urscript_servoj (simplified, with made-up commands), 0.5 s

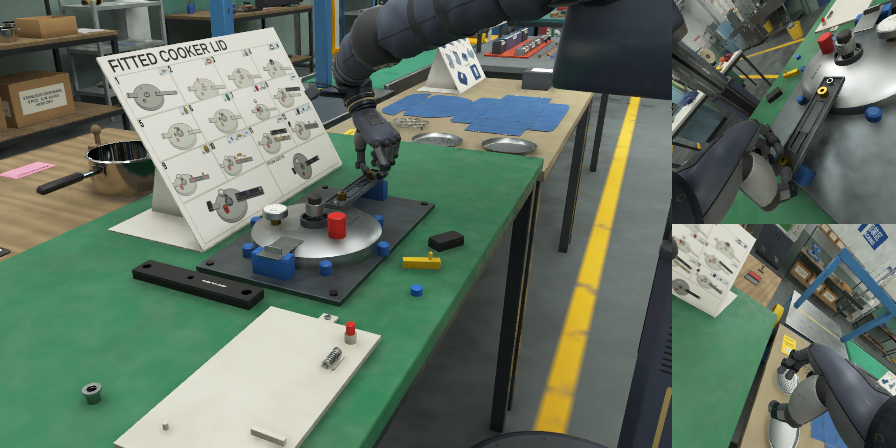R joints 86 102 -79 124 -100 62 -154, 419 -437 311, 0 0 -100, 100 0 0, 40, tips 15 19 124, 24 75 125, 6 74 125, -10 40 66, -21 39 60. L joints 69 -7 -97 40 96 -105 -152, 484 3 53, 0 0 -100, 93 -38 0, 10, tips 18 -29 106, 17 -65 108, 6 -43 71, -10 -40 62, -22 -39 56. Torso joints 815. Camera -139 1005 457, 53 -75 -39, -82 -58 -1
right: servoj([1.5049, 1.7778, -1.3721, 2.1694, -1.7533, 1.0781, -2.6885])
right: rq_move(148)
right: set_thumb([0.015, 0.019, 0.124])
right: set_index([0.024, 0.075, 0.125])
right: set_middle([0.006, 0.074, 0.125])
right: set_ring([-0.010, 0.040, 0.066])
right: set_little([-0.021, 0.039, 0.060])
left: servoj([1.2085, -0.1299, -1.6939, 0.6973, 1.6834, -1.8302, -2.6596])
left: rq_move(229)
left: set_thumb([0.018, -0.029, 0.106])
left: set_index([0.017, -0.065, 0.108])
left: set_middle([0.006, -0.043, 0.071])
left: set_ring([-0.010, -0.040, 0.062])
left: set_little([-0.022, -0.039, 0.056])
set_torso([0.815])

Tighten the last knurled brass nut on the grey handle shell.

right: servoj([1.5031, 1.7785, -1.3750, 2.1692, -1.7554, 1.0738, -2.6886])
right: rq_move(147)
right: set_ring([-0.010, 0.040, 0.065])
left: servoj([1.1164, 0.1845, -1.4735, 1.0091, 1.8266, -1.4428, -1.7666])
left: set_index([0.017, -0.065, 0.107])
left: set_middle([0.006, -0.044, 0.074])
left: set_ring([-0.010, -0.040, 0.065])
left: set_little([-0.021, -0.039, 0.059])
set_torso([0.816])
